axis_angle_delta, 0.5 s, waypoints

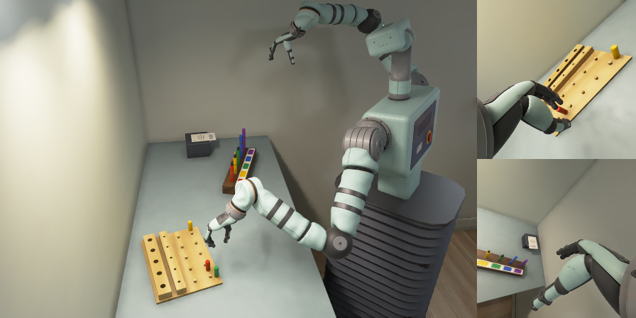R 490 21 496, 0 0 -100, 100 0 0, 81, tips 13 -10 103, 18 89 104, 3 90 105. L 319 603 92, 0 -1 -100, -54 -84 0, 28, tips 13 -19 105, 21 -60 106, 6 -60 105. Base. Camera -313 1270 934, 55 -66 -51, -78 -63 -2

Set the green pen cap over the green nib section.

right position: 0.0 0.0 0.0
left position: -3.4 5.6 -2.8; rotation: 0.06 0.02 1.00 7.1; gripper: 2.9; thumb: 0.0 0.0 0.0; index: 0.0 0.0 0.0; middle: 0.0 -0.1 0.0
base: 0.0 0.0 0.0
